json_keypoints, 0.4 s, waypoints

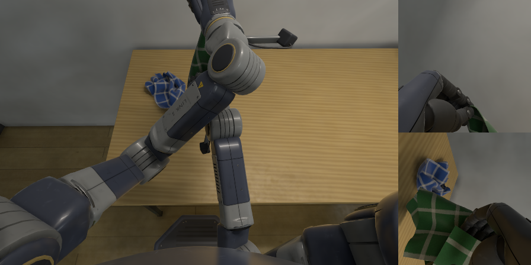R 520 -32 1004, 74 -41 -54, 49 87 0, 54, tips 15 13 124, 21 81 125, 4 82 126, -12 82 122, -27 83 109. L 565 -29 1233, 78 12 -61, -59 -16 -79, 0, tips 19 -49 123, 22 -58 128, 5 -41 121, -12 -47 121, -27 -48 109. Base. Head 0 60. Camera 100 0 1479, 50 0 -87, 0 -100 0
{"right": {"points": [431.4, 17.9, 1067.8, 502.0, -63.8, 1003.6, 537.9, 0.8, 1003.5], "thumb": [15.2, 12.5, 124.3], "index": [20.9, 81.3, 125.2], "middle": [4.0, 81.5, 125.6], "ring": [-12.4, 81.6, 121.8], "little": [-27.5, 83.3, 109.5]}, "left": {"points": [471.0, -43.7, 1305.7, 559.3, -30.9, 1224.8, 571.1, -27.8, 1240.6], "thumb": [19.0, -49.3, 122.9], "index": [21.9, -57.8, 127.6], "middle": [5.3, -40.9, 121.4], "ring": [-12.5, -46.7, 121.4], "little": [-27.2, -48.5, 109.1]}, "base": [0.0, 0.0, 0.000], "head": [0.000, 1.050]}

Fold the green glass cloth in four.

{"right": {"points": [429.2, 20.0, 1067.3, 503.8, -54.4, 1003.1, 531.7, -4.4, 1003.0], "thumb": [15.2, 20.1, 124.3], "index": [20.8, 72.4, 125.2], "middle": [4.0, 71.6, 125.6], "ring": [-12.4, 72.7, 121.8], "little": [-27.5, 76.9, 109.5]}, "left": {"points": [470.8, -43.5, 1306.0, 559.0, -30.9, 1225.0, 570.8, -27.7, 1240.8], "thumb": [20.2, -81.1, 103.2], "index": [18.3, -29.0, 114.1], "middle": [5.0, -37.2, 118.3], "ring": [-12.4, -47.0, 121.3], "little": [-27.1, -49.2, 109.1]}, "base": [0.0, 0.3, 0.000], "head": [-0.001, 1.051]}
